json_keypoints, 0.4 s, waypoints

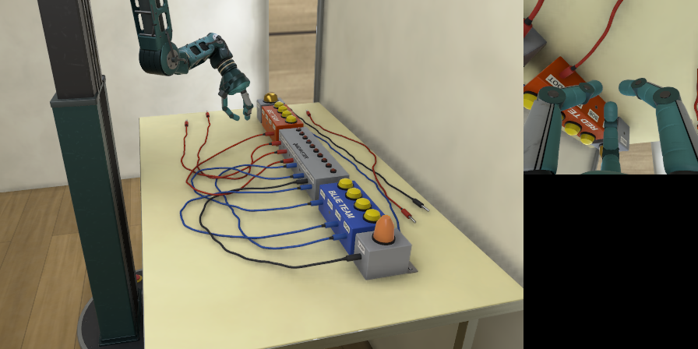R 346 182 878, 23 7 -97, -46 88 -5, 25, tips 0 -21 152, 18 10 152, -18 10 152. Base. Camera 123 -1321 1417, 17 88 -45, 98 -19 -1
{"arm": {"points": [318.4, 174.2, 994.3, 356.9, 162.6, 879.1, 336.0, 202.2, 876.8], "thumb": [0.0, -20.9, 152.1], "index": [18.0, 10.4, 152.2], "middle": [-17.7, 10.2, 152.1]}, "base": [0.0, 0.0, 0.000]}

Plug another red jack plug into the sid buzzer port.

{"arm": {"points": [239.1, 262.0, 1009.4, 268.9, 260.0, 891.0, 231.8, 286.3, 889.9], "thumb": [0.0, -20.3, 151.5], "index": [17.8, 10.2, 151.5], "middle": [-18.7, 10.5, 152.4]}}
